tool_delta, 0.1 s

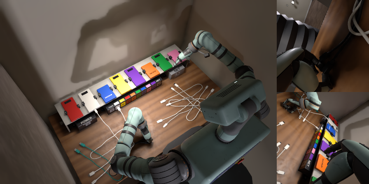R 277 1027 863, -3 100 8, -94 0 -34, 61, tips 13 -11 103, 13 89 104, 5 37 62. L 92 1275 499, 27 95 14, -47 0 88, 2, tips 14 -28 90, 15 -49 91, 6 -36 63. Base. Camera 2074, 2 84 54, 100 -2 0

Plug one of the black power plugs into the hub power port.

R500500500500500500499t500500500i501500500m500500500 L501501502500500500498t501491495i501509495m500500498
